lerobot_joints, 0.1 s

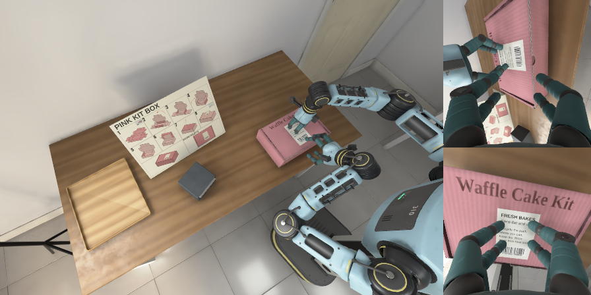R joints 82 22 -76 76 80 -99 141, 543 -95 111, 0 0 -100, 1 -100 0, 36, tips 19 -27 132, 19 25 132, -19 26 131, -19 -26 131. L joints 52 12 -64 127 18 -109 58, 433 -34 157, 68 -18 -71, -67 25 -70, 58, tips 19 37 131, 19 -37 131, -19 -37 131, -19 37 131. Torso joints 629. Base. Camera 424 482 898, 30 -28 -91, -66 -75 1
{"right_j1.pos": 82.3, "right_j2.pos": 22.2, "right_j3.pos": -75.6, "right_j4.pos": 75.8, "right_j5.pos": 80.1, "right_j6.pos": -99.3, "right_j7.pos": 141.3, "right_grip.pos": 32, "right_thumb_x.pos": 18.6, "right_thumb_y.pos": -27.1, "right_thumb_z.pos": 131.6, "right_index_x.pos": 18.6, "right_index_y.pos": 25.1, "right_index_z.pos": 131.7, "right_middle_x.pos": -18.6, "right_middle_y.pos": 26.1, "right_middle_z.pos": 131.2, "right_ring_x.pos": -18.6, "right_ring_y.pos": -26.4, "right_ring_z.pos": 131.1, "left_j1.pos": 52.3, "left_j2.pos": 12.2, "left_j3.pos": -64.2, "left_j4.pos": 126.8, "left_j5.pos": 18.0, "left_j6.pos": -108.9, "left_j7.pos": 58.0, "left_grip.pos": 52, "left_thumb_x.pos": 18.8, "left_thumb_y.pos": 37.3, "left_thumb_z.pos": 131.4, "left_index_x.pos": 18.6, "left_index_y.pos": -36.7, "left_index_z.pos": 131.2, "left_middle_x.pos": -18.6, "left_middle_y.pos": -36.7, "left_middle_z.pos": 131.5, "left_ring_x.pos": -18.6, "left_ring_y.pos": 36.9, "left_ring_z.pos": 131.1, "t1.pos": 628.8, "forward.pos": 0.0, "left.pos": 0.0, "turn_left.pos": 0.0}

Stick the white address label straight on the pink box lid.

{"right_j1.pos": 81.6, "right_j2.pos": 24.8, "right_j3.pos": -74.8, "right_j4.pos": 83.6, "right_j5.pos": 81.0, "right_j6.pos": -100.7, "right_j7.pos": 146.4, "right_grip.pos": 32, "right_thumb_x.pos": 18.6, "right_thumb_y.pos": -26.1, "right_thumb_z.pos": 131.6, "right_index_x.pos": 18.6, "right_index_y.pos": 26.1, "right_index_z.pos": 130.8, "right_middle_x.pos": -18.6, "right_middle_y.pos": 26.3, "right_middle_z.pos": 131.2, "right_ring_x.pos": -18.6, "right_ring_y.pos": -26.2, "right_ring_z.pos": 131.6, "left_j1.pos": 53.5, "left_j2.pos": 20.0, "left_j3.pos": -54.2, "left_j4.pos": 134.5, "left_j5.pos": 27.0, "left_j6.pos": -112.4, "left_j7.pos": 54.0, "left_grip.pos": 53, "left_thumb_x.pos": 18.8, "left_thumb_y.pos": 37.8, "left_thumb_z.pos": 131.3, "left_index_x.pos": 18.6, "left_index_y.pos": -37.8, "left_index_z.pos": 131.1, "left_middle_x.pos": -18.6, "left_middle_y.pos": -37.8, "left_middle_z.pos": 131.4, "left_ring_x.pos": -18.6, "left_ring_y.pos": 38.0, "left_ring_z.pos": 131.1, "t1.pos": 629.2, "forward.pos": 0.0, "left.pos": 0.0, "turn_left.pos": 0.0}
